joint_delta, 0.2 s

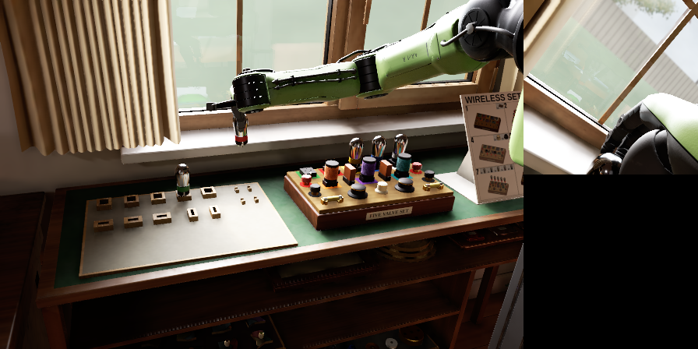R joints -5 65 99 -109 96, 339 -649 220, -15 -47 -87, -15 -86 50, 34, tips 15 22 125, 23 70 125, 6 71 126, -10 42 56. Torso joints 738. Base. Camera 634 371 569, -30 -85 -43, -95 32 3

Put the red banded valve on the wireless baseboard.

R502499499500498485t501514497i499494499m500493498r500499500 B440500500
